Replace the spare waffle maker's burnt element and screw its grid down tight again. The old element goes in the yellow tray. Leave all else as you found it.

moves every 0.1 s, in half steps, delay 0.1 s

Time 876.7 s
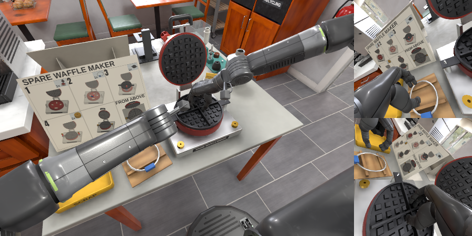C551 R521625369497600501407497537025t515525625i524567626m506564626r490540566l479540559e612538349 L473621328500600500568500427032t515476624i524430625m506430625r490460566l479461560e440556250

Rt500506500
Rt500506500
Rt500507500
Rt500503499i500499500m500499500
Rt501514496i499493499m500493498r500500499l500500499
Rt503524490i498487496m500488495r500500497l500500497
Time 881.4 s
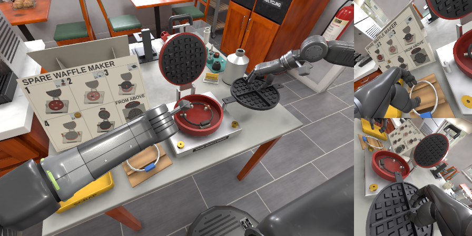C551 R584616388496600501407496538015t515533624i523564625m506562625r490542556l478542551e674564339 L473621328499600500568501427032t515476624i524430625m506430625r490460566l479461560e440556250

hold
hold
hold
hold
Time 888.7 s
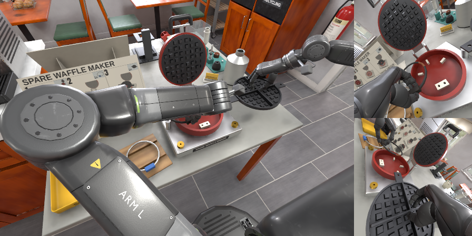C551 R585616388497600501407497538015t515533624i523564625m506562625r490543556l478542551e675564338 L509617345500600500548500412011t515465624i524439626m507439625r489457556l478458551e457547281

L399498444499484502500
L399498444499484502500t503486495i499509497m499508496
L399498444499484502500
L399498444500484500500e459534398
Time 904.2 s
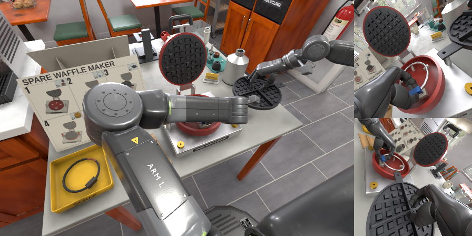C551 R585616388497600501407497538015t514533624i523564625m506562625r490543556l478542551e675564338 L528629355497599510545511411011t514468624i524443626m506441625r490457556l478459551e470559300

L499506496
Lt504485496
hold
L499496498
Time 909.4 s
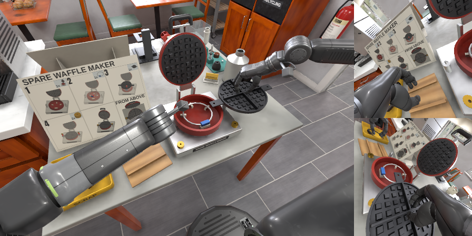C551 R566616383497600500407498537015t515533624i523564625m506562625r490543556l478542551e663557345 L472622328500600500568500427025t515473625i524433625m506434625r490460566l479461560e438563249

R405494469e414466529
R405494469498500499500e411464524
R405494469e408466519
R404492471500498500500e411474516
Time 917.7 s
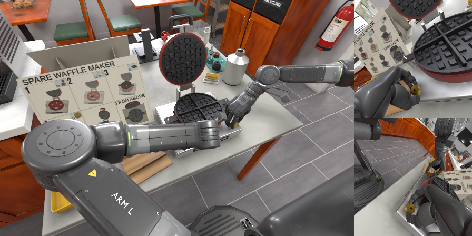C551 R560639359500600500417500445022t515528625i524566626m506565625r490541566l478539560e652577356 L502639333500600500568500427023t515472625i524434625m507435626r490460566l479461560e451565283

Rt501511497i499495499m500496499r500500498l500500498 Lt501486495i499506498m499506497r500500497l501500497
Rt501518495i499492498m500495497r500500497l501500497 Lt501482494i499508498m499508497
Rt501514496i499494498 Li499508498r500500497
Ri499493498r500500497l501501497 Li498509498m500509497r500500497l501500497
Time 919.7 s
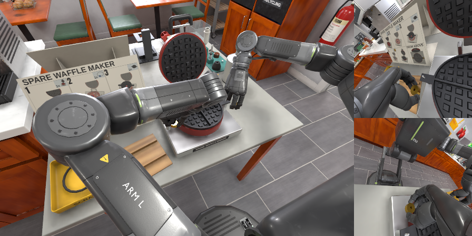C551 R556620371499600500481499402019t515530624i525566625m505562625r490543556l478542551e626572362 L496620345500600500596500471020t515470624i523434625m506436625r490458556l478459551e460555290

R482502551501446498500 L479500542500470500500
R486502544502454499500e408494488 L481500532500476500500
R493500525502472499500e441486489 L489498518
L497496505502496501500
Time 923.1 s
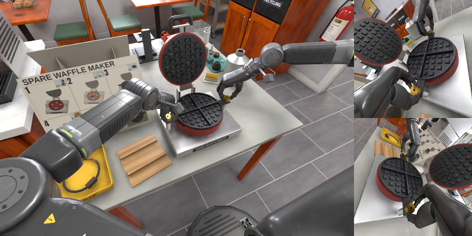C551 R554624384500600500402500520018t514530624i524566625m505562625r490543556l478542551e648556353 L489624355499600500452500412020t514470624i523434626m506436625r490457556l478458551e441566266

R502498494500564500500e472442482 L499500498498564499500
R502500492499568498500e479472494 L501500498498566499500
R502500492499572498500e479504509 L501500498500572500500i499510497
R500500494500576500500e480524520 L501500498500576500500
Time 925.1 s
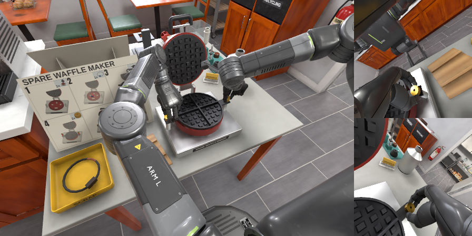C551 R554624382500600501564500577019t515530625i524566626m506562625r490543556l478542551e610547354 L490624356500600500445501583020t515471624i524435625m506436625r490457556l478458551e470575304

R501500498500482500500t499498500i500501500m500502500 L499498498502480501500t500502500i500499500m500499500
R502500499500448500500t500498500i500502500m500502500 L497500497500448500500t500502500i500498500m500498500e467498475
R502498501500408500500t500496500i500503500m500504500 L497500497500410500500t500504500i500496500m500496500
R504496501500380500500t500495500i500505500m500507500r500498504l500500503e610502498 L497498497500380500500t500504500i500495500m500495500r500502504l500502504e413498421
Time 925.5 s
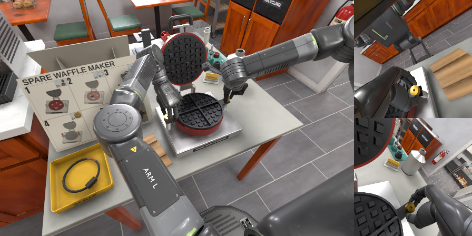C551 R554624382500600500552500586024t514528625i524569626m506565625r490543556l478542551e614547354 L490624356500600500433500574025t515473624i524433625m506434625r490457556l478458551e467575302

R504496501500372500500i500503500m500506500l500499503 L499496496502370501500i500496500m500496499r500501504l500501503
R504496499500378500500i500500499m500503500r500498507l501498506e616524491 L502494494501376498500i500499500r500502507l501502506e419488398
R504498501500388500500r500500504l500499504 L503494497502388499500m501500500l500500503
R503498503502396501500t501499500r500500502e579530490 L501496496502396499500m500501500r500500504l500500503
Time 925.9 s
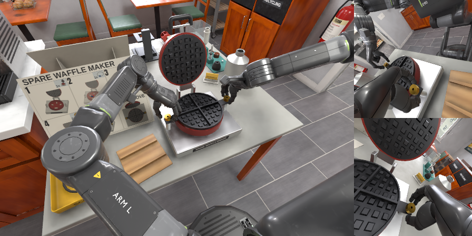C551 R554624382501600500472501596033t514523625i524572626m506571625r490541560l478540554e636549354 L489625356499600500400499501034t514477624i524428625m506428625r490459560l478459554e450574285

R503498505501410502500r500500502l500500502 L501496496502408499500r500500502l500500502
R501498502499422502500r500500502 L503496497503420497500r500500502e479470447
R501498502499426502500 L502496499502426499500r500500502
R499498502499426502500r500500502l501500501e522564512 L501496498502428499500r500500502l500500501e500440467
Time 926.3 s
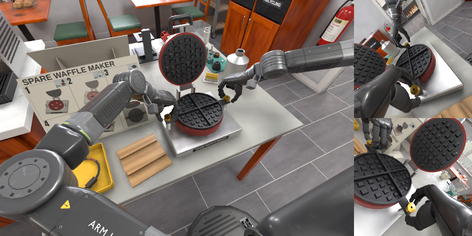C551 R554624383501600500420500560033t515523625i524571625m506571625r490541564l478540558e648555352 L489624355499600500419499441033t514477624i524429625m506429625r490459564l478460558e443569271

R501498502500428500500e513588520 L503496497500428500500
R502500501500428500500e500594523 L503496497500428500500
R502498501500428500500r500499501l500499501 L503498497500428500500l501501501e523440500
R501498498500428500500 L503498497500428500500e515468506
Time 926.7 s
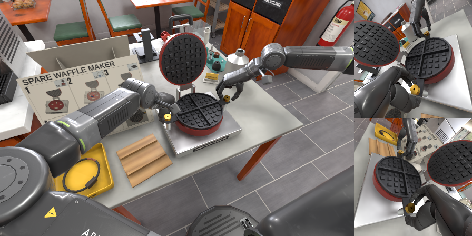C551 R554624383500600500401500515033t515523625i524571625m506571625r490541565l479540559e651569355 L489624355499600500457500410033t514477624i524429625m506429625r490459566l478460559e445557266

R499496498500426500500 L501498498500428500500e505502514
R499500498500426500500 L500498500500426500500e500522523
R498500499500420500500 L500498500500418500500
R496498499500404500500 L504496501502402501500
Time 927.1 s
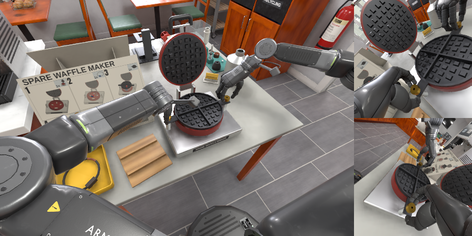C551 R554624383500600500406500467033t515523625i524571625m506571625r490540566l478539560e644576359 L489624355500600499504499400033t514477624i524429625m506429625r490459566l479461560e446555268

R499498498500388500500 L504496501502388501500
R499498498500376500500e370506515 L504498499500376500500e571474593
R497498497502372499500 L502498501500372500500
R497498495502372499500e369482494 L502496501499370502500e586492591
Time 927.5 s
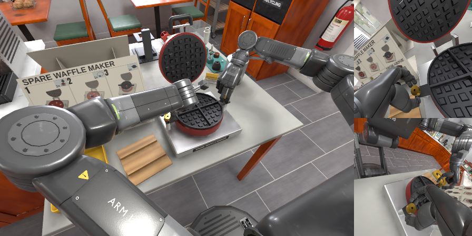C551 R554624383499600500452499412033t515523625i524571625m506571625r490540566l478539560e624579363 L490624355501600500570500429033t514477624i524429625m506429625r490459566l479461560e455552281

R500498494501390498500e394468487 L502498499498388501500
R501494496501434496500 L503498497498434501500
L503498495
R502498499502496499500
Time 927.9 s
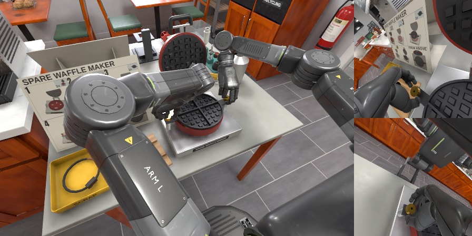C551 R553624383499600499521499402033t515523625i524571625m506571625r490540566l478539560e605575361 L490624356500600500600500492033t514477624i524429625m506429625r490459566l479461560e468551295

hold
Rt500503499m500498500 Lt501498500i500501500m500501500
Rt500506499i500496500m500495500 Lt501495500i500505500m500504500
R501498496500502500500t500506500
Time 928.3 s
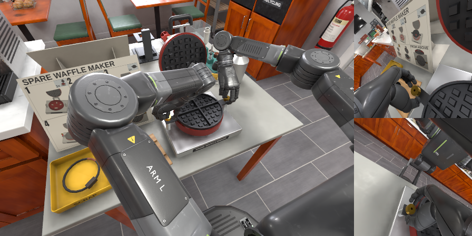C551 R553624383500600500523500403033t515523625i524571625m506571625r490540566l478539560e604575361 L490624355500600500600500493033t515477624i524429625m506429625r490459566l479461560e469551295

Rm500495500 L501498498500502500500t500495500i500505500m500504500
R501498496500504500500t500498500i500496500m500495500 L501498498500504500500t500501500i500505500m500504500
R501498498500508500500m500495500 L501498498500508500500t500501500i500505500m500504500
R501498498500514500500i500496501m500500499 L501498498500514500500i499500500m500504500
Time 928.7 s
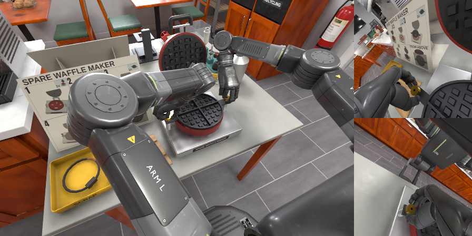C551 R553624383500600500521500402024t515526625i524567625m506565626r490540566l478539560e605575361 L490624355500600500600500492024t515473625i524434625m506434625r490459566l479461560e468551295

R501500498502548501500i500496500m500501499 L501498498501548498500t500497500i499502500m501500500
R502500499502592501500t500503500i499500500m500497499e580500509 L501498498501592498500t500490498i499505499m500502499r500500499l500500499e447496443
R502498499500622500500t501509498i499497498m500494499r500500498l501501498 L501498498500620500500t501486497i499508498m500504498r500500497l500500497
R502496499499630502500t501516497i498494498m500491498r500500497e627496498 L501498496502628501500t501486496m500506497l501500497
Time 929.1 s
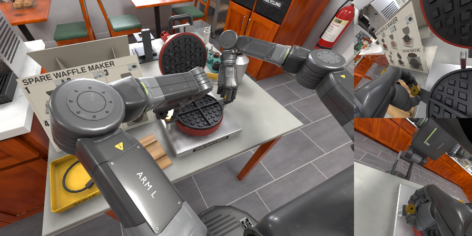C551 R553624383500600501490501401024t515525624i524564626m506565625r490540566l478539560e613575362 L490624356501600500592499461023t515473625i524435626m506436625r490459566l479461559e463550290

R501496498499624502500t501517495i499493497m499490496l501501497 L501498498502624499500t500486496i499509497m500507497r500500497
R502496499501616502500t502516496i499493498m499490496r500500497l501500497e613482480 L499496498501616498500t500485495m500508497r500500497l501499497e440522420
R501496498501606502500m499489496r500500497 L501496498500604500500e461514438
R501494498501592504500l500500498 L501496498502592499500r500500497
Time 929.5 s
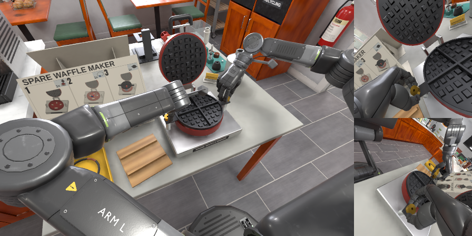C551 R553625383501600500419501442020t515528624i524563625m506563625r490540563l479540557e636574361 L490624356500600499532499405020t516471624i524436626m506436625r490460562l479461556e449554273

R501494498499582504500m500490496r500500497l500500498 L501496498502582499500i498510497r500500497l500500498
R501496498499576502500e537458479 L501496498502576499500
R501496498502574501500r500501497l500501498e521440476 L501496498501574498500r499499497l500500498e483556495
R501496496502572501500 L501496498501572498500e482576506
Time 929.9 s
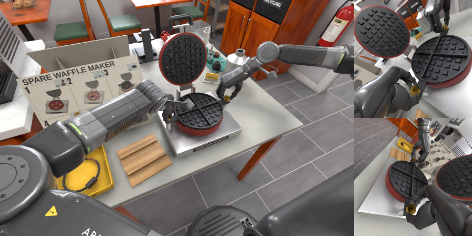C551 R553624383500600500400500497020t515528624i524563625m506563625r490540560l479540554e648567356 L490624356499600500474499403020t515471624i524436626m506436625r491460559l479460553e444559266

R501496496499572502500 L501496498501572498500e486588513
R501496496499574502500r500501498l500501498 L501496498500574500500t501485496i499509497r500499499l500499499
R501496496500574500500e485472496 L501496498500574500500
R501496496500572500500e487510509 L501496498502574501500
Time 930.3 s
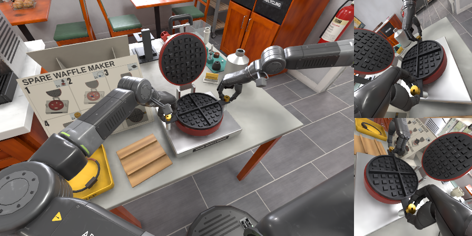C551 R553624383500600500410500544020t515528624i524563625m506563625r490541558l478541552e648555352 L490624356500600499432500427020t515471624i524436625m506436625r490459557l479460552e441573268

R501496498500574500500m500489495r500501499e481526518 L501496498502574501500r500499499l500499499
R501496498500586500500 L501496498500584500500
R501496498501602498500 L501496498500600500500
R499496496501614498500e401472515 L501498498500614500500
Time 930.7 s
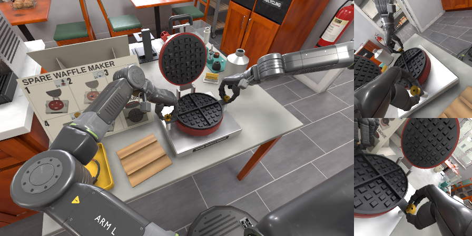C551 R553624383500600500444500583020t515528624i524563625m506563625r490542556l478541551e644556354 L490624356500600500404500471020t515471624i524436625m506436625r490458556l478458551e445578278

R499496496501624498500 L501498498500622500500
R501496496502624499500e378484507 L501496498500622500500e590492596
R499496496501616498500 L503496497499614502500
R499494496501602498500 L501496496499602502500e579464562
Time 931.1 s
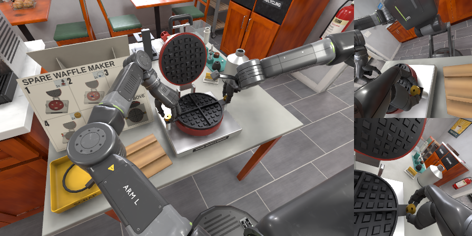C551 R553625383499600500521500598020t515528624i524563625m506563625r490542556l478541551e624552357 L490625356501600500413501548020t515471624i524436625m506436625r490458556l478458551e459580296

R499496496501566498500 L501496496499566502500
R499496496501530498500
L499496498501506502500
hold
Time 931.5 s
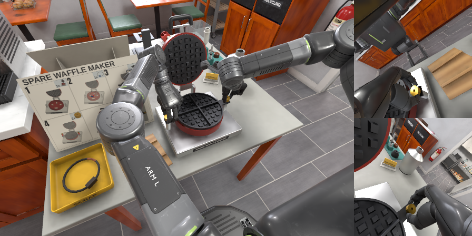C551 R553625383500600501564499577020t514528624i524563625m506563625r490542556l478541551e612553357 L490624356501600500445501583020t516472624i524437625m506437625r490458556l478458551e469576304

hold
hold
R499496496500498500500t501508498i499497499m500494498 Lt500492498i499504499m500503499
R499496496500496500500t499500500i500499500m500499500 L501496496500496500500t500501500i500501500m500501500
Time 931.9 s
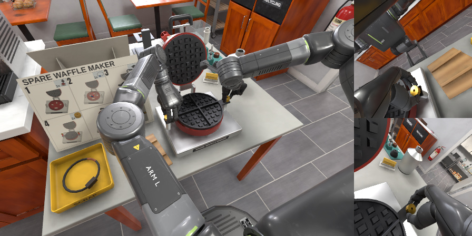C551 R553625383500600501564499577020t515528624i524563625m506563625r490542556l478541551e612553357 L490624356500600500445500584020t516471624i524436625m506437625r490458556l478458551e469575304

R501496496500488500500t500499500i500501500m500501500 L501496496500488500500i500499500m500499500
R501496498500474500500t500498500i500501500m500501500e519492499 L501498498500474500500t500502500i500499500m500499500e490498491
R501496498500436500500t500498500i500502500m500502499 L499498498500436500500t500502500i500498500m500498500
R501496498500400500500t500497500i500502500e587496498 L501498498500400500500t500502500i500497500m500497500e433498441
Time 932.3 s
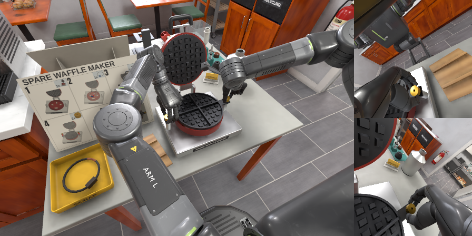C551 R553624383500600501553499585024t515526624i524566625m506566626r490542556l478541551e614553357 L490624356500600500435500576024t516474624i525434626m506434625r490458556l478458551e468575303

R503498497500378500500t500496500i500505500m500506499r500500503l500500502 L499498496500378500500t500504500i500495500m500495500r500500503l500501503
R503498497500374500500t500497500m500505500r500499504l500499503e618518492 L501496498500374500500t500503500i499496500m500495500r500501504e415490405
R502498499500378500500r500498508l501497504 L501496498501378498500m500497500r500503504l501502506
R502498499500388500500l501498505e589522484 L501496498501386498500r500502505l500501504
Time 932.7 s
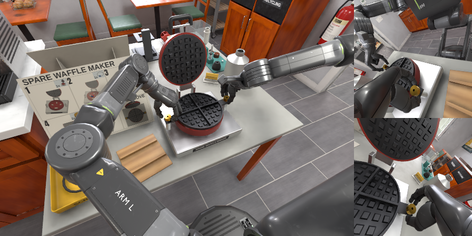C551 R553624382500600500475500597032t514523624i524570625m506571625r490541559l478541553e633553356 L490624356499600499400499505033t515477624i524430626m506429625r490458559l478459553e453574288

R502498501500400500500l500500503e568516485 L501498496502398499500r500500504l500500503
R502498501499412502500m500499500r500500502l500500503 L501498496502410499500r500500504l500500502
R502496501499420502500r500500502 L503496497502420499500
R504500501499424502500t501500500l500500502 L502498499500424500500r500500502e492454461
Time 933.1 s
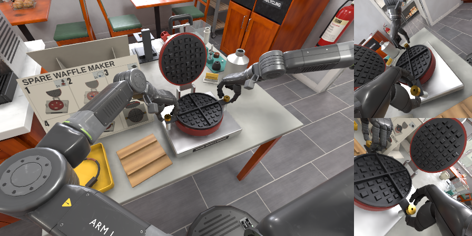C551 R553624382501600501421500561033t514523624i524571625m506571625r490540565l478539558e647557353 L489624356500600499419500442033t515477624i524429626m506429625r490460564l478460557e444570273

R501498502499426502500l501500502e516560510 L502496499500426500500l500500501e505434472
R502498501500428500500e508580517 L501496498502428501500r500500501
R502500499500428500500e495586519 L501498498502428501500
R502498499500428500500 L502498499500428500500e524444504
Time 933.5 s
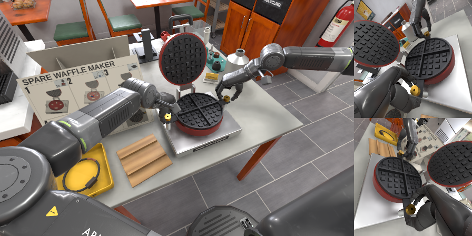C551 R553624383500600500401500516033t515523624i524571625m506570625r490540566l479539560e651568355 L490624356500600500457500410033t515477624i524429626m506429625r490460566l478460559e444559267

R501498498500428500500 L502496499500428500500l501501501e512478509
R499498498500428500500 L501498498500428500500e502512517
R499498498500424500500 L499498498500424500500e505518528
R500500500500410500500 L501498498500410500500
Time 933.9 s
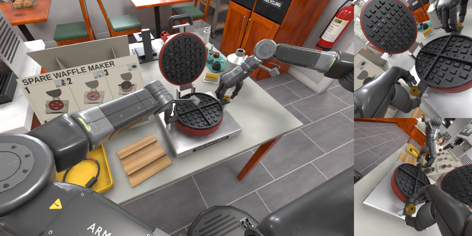C551 R553624383500600500406500467033t515523624i524571625m506570625r490540566l479539560e645577358 L490624355500600499504499400033t515477624i524429626m506429625r490460566l479461559e447553268

R500498500500394500500 L502496499500394500500
R501500498501382498500e379508518 L502496501500382500500e567472584
R501498498502374499500 L502498501499374502500
R501498498502372499500e368490500 L502498499499372502500e588486591
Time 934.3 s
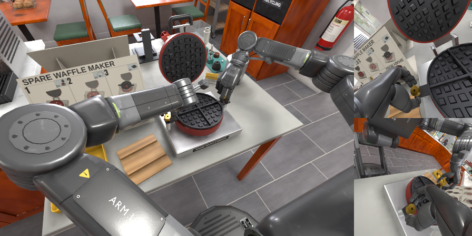C551 R553624383500600500452500412033t515523624i524571625m506570625r490540566l479539560e628580362 L490624356501600500570499428033t515477624i524429626m506429625r490460566l479461560e454552279

R499498498501374498500e374470490 L503498497499374502500
R499496498501410496500 L503498497498410501500
R501494498501458496500e457476491 L503498497498456501500
hold
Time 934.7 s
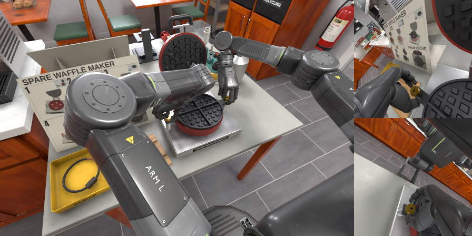C551 R553624383499600499521500402033t515523624i524571625m506570625r490540566l479539560e606576362 L490624356500600500600500491033t515477624i524429626m506429625r490460566l479461560e468550295

R502496499
hold
Rt500504500i500496500m500495500 L501498498t500495500i500505500m500505500
Ri500495500 Li500506500
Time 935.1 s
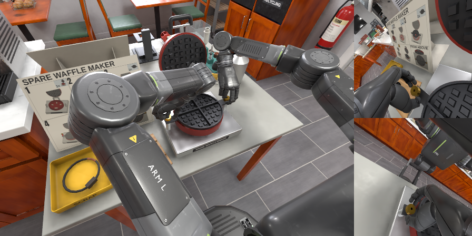C551 R553624383500600500522500403033t515523624i524571625m506570625r490540566l479539560e604575361 L490624356500600500600500493033t515477624i524429626m506429625r490460566l479461560e469551296

R501498498502502501500t500504500m500495500 L501498498501502498500m500505500
Rt500504500i500495500m500495500 Lt499496500i500506500m500505500
R501498498500504500500t500504500i500495500m500495500 L501498498500504500500t499500500i500501500m500505500
R501498498500510500500t500499500i500497500m500499500 L501498498500510500500t500498499i500502499m500501499
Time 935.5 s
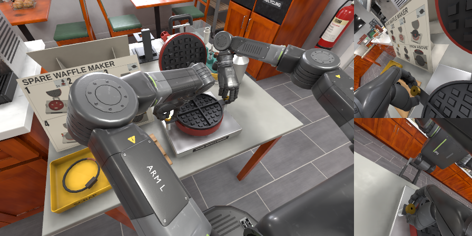C551 R553624383500600500522500402023t515527624i524565626m506565626r490540566l479539560e605575361 L490624356500600500600500493023t515473625i524435626m506435626r490460566l479461560e469551295

R502498499500530500500t500505499i499498499m500497498r500500499l500500499 L501498498500530500500t501492498i499505498m500503498r500500499l500500499
R502500499502572501500t501512497i498495498m500495497r500500497l500500497 L501498498500572500500t501487497i499507498m500505498r500500497l500500497
R502500499501608502500t502516496i498493498m500493497e599504508 L501498498500608500500l501500497e437496432
R502498499499628502500t502516495i499492498m500492497r500500497 L501496496502626499500t500488497m500505498r500500497
